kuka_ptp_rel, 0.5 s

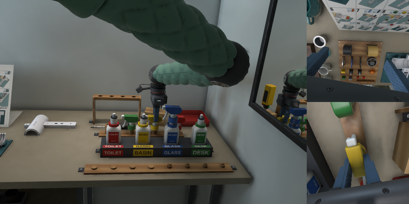R joints 54 47 -73 74 69 -73 -74, 847 -426 889, 0 0 -100, 98 19 0, 23. L joints 35 66 -36 99 71 -94 23, 717 570 1107, 0 0 -100, 0 -100 0, 110. Torso joints 930. Base. Camera -257 -467 1383, 93 5 -35, 8 -99 7

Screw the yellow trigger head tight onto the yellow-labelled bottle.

R: PTP_REL {A1 1.70, A2 1.89, A3 -0.67, A4 3.34, A5 1.18, A6 -1.39, A7 1.12}
R: GRIP(0.0)
L: PTP_REL {A1 -0.01, A2 0.08, A3 0.04, A4 0.11, A5 0.06, A6 -0.02, A7 0.04}
